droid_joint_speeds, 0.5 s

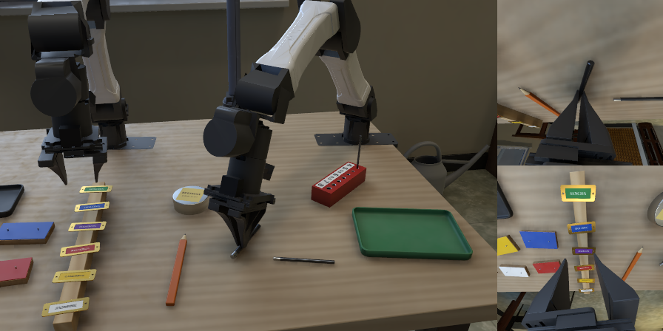R joints 8 22 81 70 93 -6, 415 -265 107, 13 -3 -99, -23 97 -6, 46. L joints 35 43 72 41 92 5, 479 7 14, 37 -21 -90, 50 86 0, 7. Camera 1116 -4 502, -88 3 -48, 4 100 0

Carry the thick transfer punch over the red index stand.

[0.56, -0.41, 0.85, -1.15, 0.17, -0.57, 0.52, -0.05, -0.08, -0.09, 0.20, -0.14, 0.09, 1.00]
